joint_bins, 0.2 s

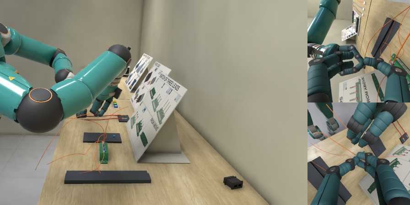R joints 71 44 -37 99 96 -89 2, 448 -37 168, -19 53 -83, 52 77 37, 0, tips 0 -6 144, 12 4 146, -12 2 145. L joints 65 63 -69 132 4 -18 63, 410 -28 180, 38 -89 -25, -8 23 -97, 20, tips 0 19 129, 12 -18 131, -12 -18 131. Torso joints 450. Base. Camera 421 -1020 435, 21 95 -22, 98 -19 9

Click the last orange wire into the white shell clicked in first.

128 128 128 128 128 128 128 0 128 128 128 128 128 128 128 128 128 128 128 128 128 128 128 128 41 128 128 128 128 128 128 128 128 128 128 128 128 128
